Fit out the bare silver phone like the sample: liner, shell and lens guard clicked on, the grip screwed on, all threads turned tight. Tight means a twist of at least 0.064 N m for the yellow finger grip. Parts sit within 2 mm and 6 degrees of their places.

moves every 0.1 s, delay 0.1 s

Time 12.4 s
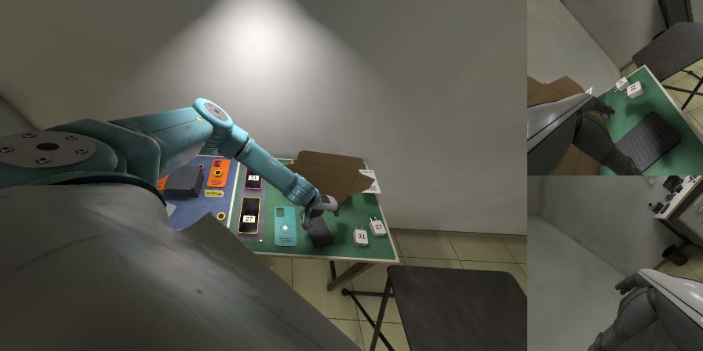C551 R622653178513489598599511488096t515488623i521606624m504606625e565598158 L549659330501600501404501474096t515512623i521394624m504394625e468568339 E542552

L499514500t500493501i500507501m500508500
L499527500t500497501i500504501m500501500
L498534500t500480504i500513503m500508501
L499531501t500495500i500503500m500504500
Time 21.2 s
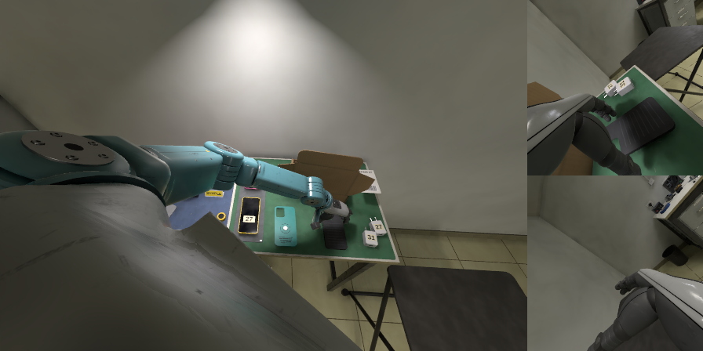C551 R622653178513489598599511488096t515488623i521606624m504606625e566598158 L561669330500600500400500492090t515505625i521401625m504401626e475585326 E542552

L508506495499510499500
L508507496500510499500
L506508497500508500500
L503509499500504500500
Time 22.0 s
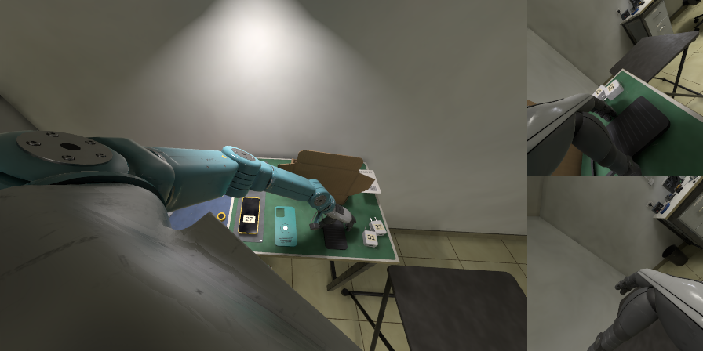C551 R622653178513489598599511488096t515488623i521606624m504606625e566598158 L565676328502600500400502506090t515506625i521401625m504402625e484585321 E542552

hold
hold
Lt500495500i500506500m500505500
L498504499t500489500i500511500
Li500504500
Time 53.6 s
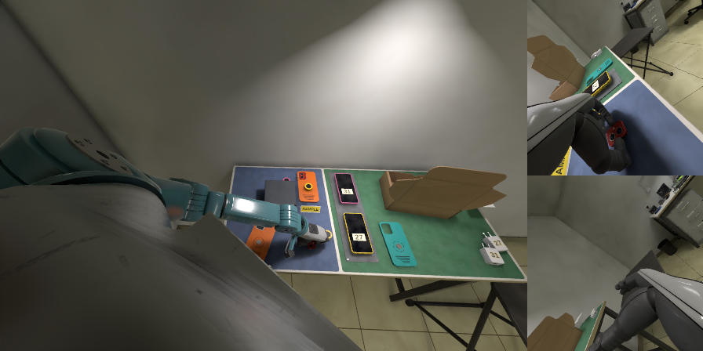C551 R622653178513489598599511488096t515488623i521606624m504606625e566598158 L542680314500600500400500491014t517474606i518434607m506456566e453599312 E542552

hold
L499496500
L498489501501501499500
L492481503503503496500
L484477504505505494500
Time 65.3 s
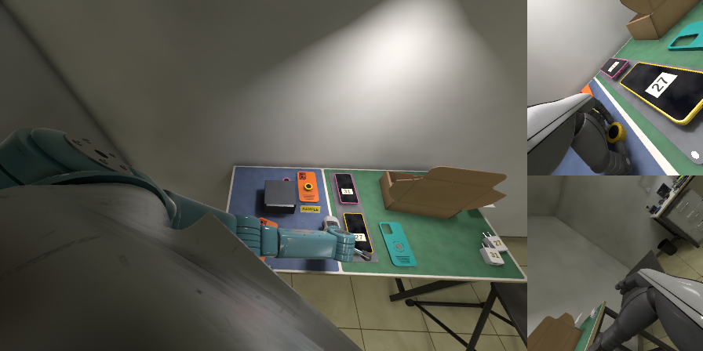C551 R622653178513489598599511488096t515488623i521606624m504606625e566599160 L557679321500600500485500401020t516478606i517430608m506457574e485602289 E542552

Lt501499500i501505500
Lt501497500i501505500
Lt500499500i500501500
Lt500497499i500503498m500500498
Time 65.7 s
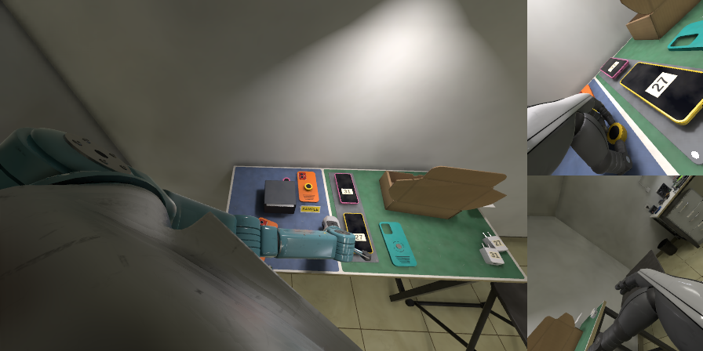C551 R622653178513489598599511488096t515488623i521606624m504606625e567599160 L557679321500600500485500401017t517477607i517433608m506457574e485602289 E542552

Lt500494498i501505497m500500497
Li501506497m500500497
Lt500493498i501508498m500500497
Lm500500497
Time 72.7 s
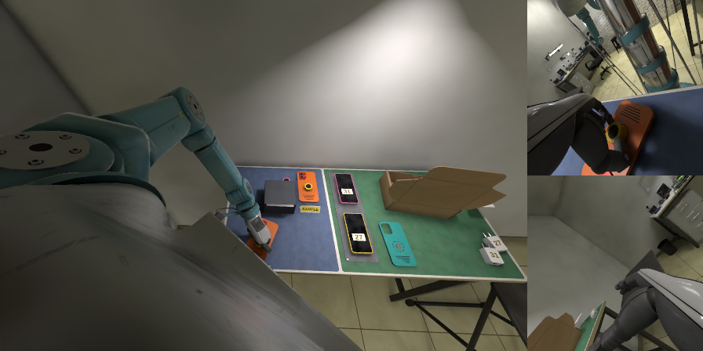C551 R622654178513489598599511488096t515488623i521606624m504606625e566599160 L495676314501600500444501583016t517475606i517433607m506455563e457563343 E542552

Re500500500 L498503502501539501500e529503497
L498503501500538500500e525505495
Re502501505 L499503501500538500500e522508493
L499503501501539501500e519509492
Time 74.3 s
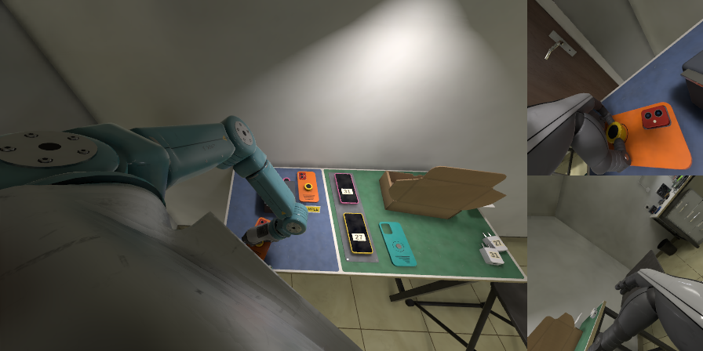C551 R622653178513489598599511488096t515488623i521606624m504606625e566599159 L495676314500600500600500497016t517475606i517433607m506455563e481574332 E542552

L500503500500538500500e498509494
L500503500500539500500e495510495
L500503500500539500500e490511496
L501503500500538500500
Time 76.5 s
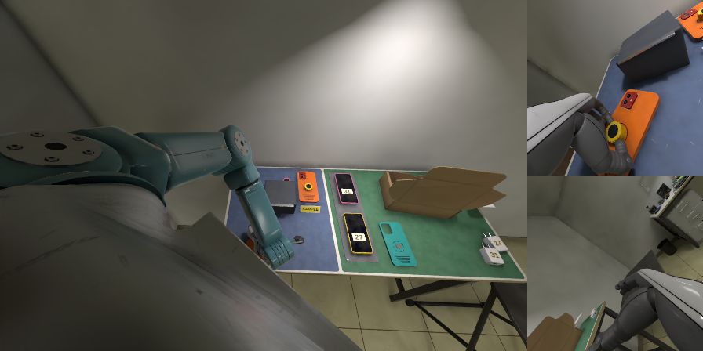C551 R622653178513489598599511488096t515488623i521606624m504606625e566599160 L495676314500600500558500419023t517480606i517428607m506456564e478578330 E542552

Lm500500506
Lm500500506
L500500500500499500500m500501505
L500498500500498500500e495502500
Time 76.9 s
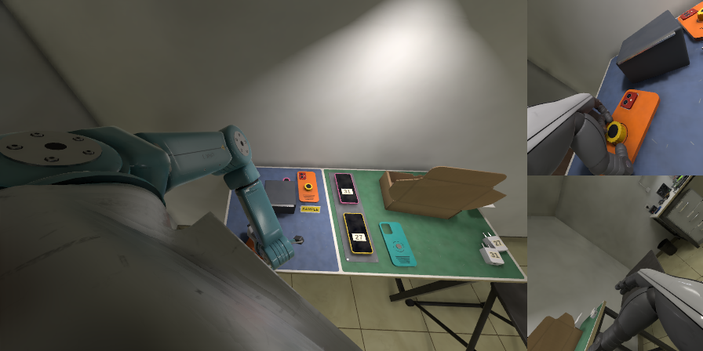C551 R622653178513489598599511488096t515488623i521606624m504606625e566599160 L495676314500600500559500419028t516482606i516424607m506456572e478578330 E542552

Re500500500 L500490499500495500500m500500502e493499504
L499478499500493500500
L496468496502492497500
L491462491506492493500
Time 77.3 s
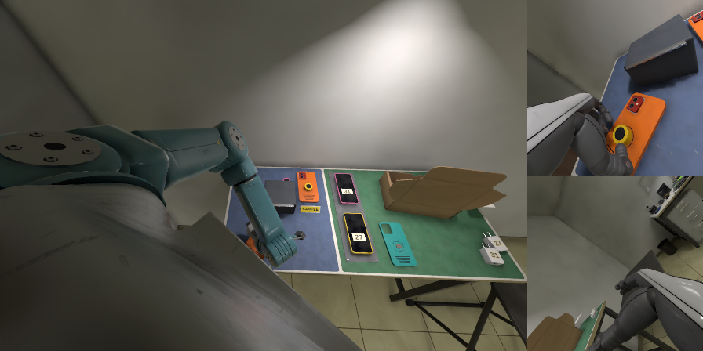C551 R622653178513489598599511488096t515488623i521606624m504606625e566599160 L494668314501600501566500425028t516482606i516424607m506456574e475575334 E542552

L486459486509493490500
L484458483510494489500e494492506
Re500500500 L484463484509495490500e498496503
L488471488508495492500
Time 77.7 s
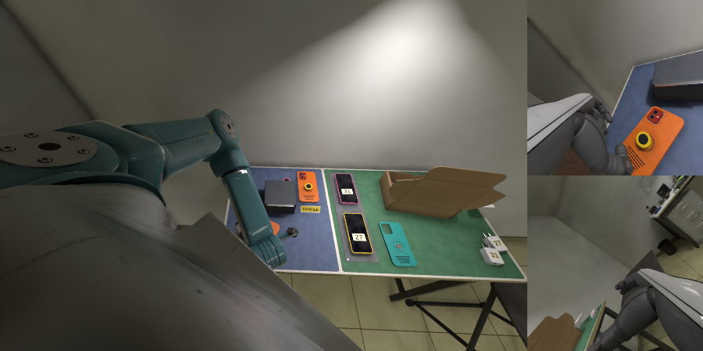C551 R622653178513489598599511488096t515488623i521606624m504606625e567599160 L489652308515598514572499431028t516482606i516424607m506456574e471572337 E542552

L492482493505497495500
L496492496
hold
hold
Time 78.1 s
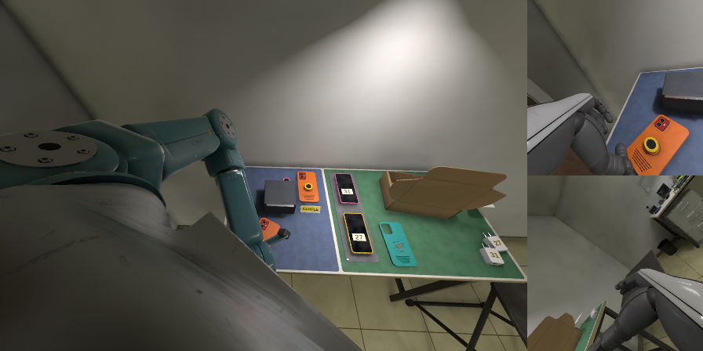C551 R622653178513489598599511488096t515488623i521606624m504606625e566599160 L487647306519596519574498433028t516482606i516424607m506456574e471572337 E542552

hold
hold
hold
hold
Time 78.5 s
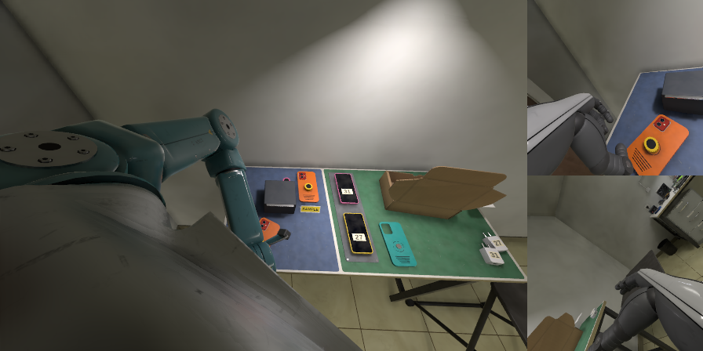C551 R622653178513489598599511488096t515488623i521606624m504606625e566599160 L487647306519596519574498432028t516482606i516424607m506456574e471572337 E542552

hold
hold
hold
hold
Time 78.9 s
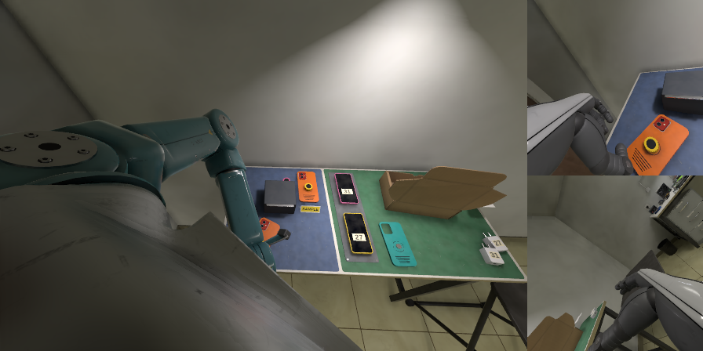C551 R622653178513489598599511488096t515488623i521606624m504606625e566599160 L487647306519596519574498432028t516482606i516424607m506456574e471572337 E542552

done
